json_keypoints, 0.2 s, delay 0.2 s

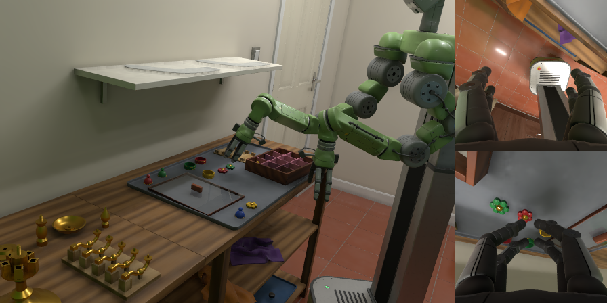R 685 -17 82, 42 -1 -91, -1 100 -1, 12, tips 18 -16 146, 18 13 145, -18 13 146, -18 -12 146. L 363 218 86, 0 0 -100, 0 -100 0, 126, tips 18 74 147, 18 -74 147, -18 -74 147, -18 74 147. Base. Camera 688 1586 657, 1 -95 -33, -99 -4 11
{"right": {"points": [634.9, -15.8, 191.2, 685.3, -32.6, 82.4, 685.2, -0.4, 82.1], "thumb": [18.4, -15.7, 146.4], "index": [18.4, 12.5, 145.5], "middle": [-18.4, 12.6, 145.6], "ring": [-18.4, -11.6, 145.7]}, "left": {"points": [363.1, 218.0, 205.7, 363.0, 145.1, 85.7, 363.0, 291.2, 85.8], "thumb": [18.4, 74.0, 146.6], "index": [18.4, -74.1, 146.5], "middle": [-18.4, -74.1, 146.5], "ring": [-18.4, 74.1, 146.5]}, "base": [0.0, 0.0, 0.000]}

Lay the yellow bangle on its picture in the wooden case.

{"right": {"points": [704.4, 3.3, 184.7, 768.8, -10.5, 83.0, 766.6, 23.7, 82.7], "thumb": [18.4, -15.3, 147.0], "index": [18.4, 15.0, 146.1], "middle": [-18.4, 15.4, 146.5], "ring": [-18.4, -15.2, 146.3]}, "left": {"points": [363.3, 218.1, 205.6, 363.1, 145.1, 85.5, 363.1, 291.2, 85.6]}, "base": [-0.1, -0.1, 0.000]}
